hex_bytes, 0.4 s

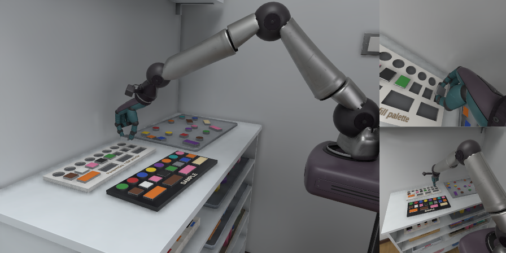R -195 304 956, 0 100 0, -87 0 49, 12, tips 15 29 124, 15 67 125, 6 45 62, -10 43 56, -22 42 51. Base. Camera 362, 1 27 96, 100 -5 0

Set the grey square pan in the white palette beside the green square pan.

A0479E8AA80E800715FFF800800800800800800800800800800800800800800800800800800
